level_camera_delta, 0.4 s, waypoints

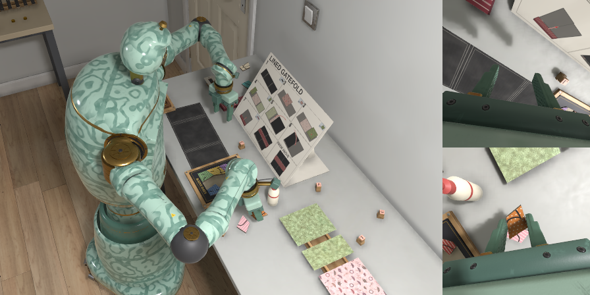R 126 1195 852, 29 96 1, 18 -5 -98, 33. L 16 1186 1307, -1 100 -1, 70 0 -72, 60. Base. Camera 1270, 1 73 69, 100 -1 0

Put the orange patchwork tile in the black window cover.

R420509627499485529497 L500500500 B500500500
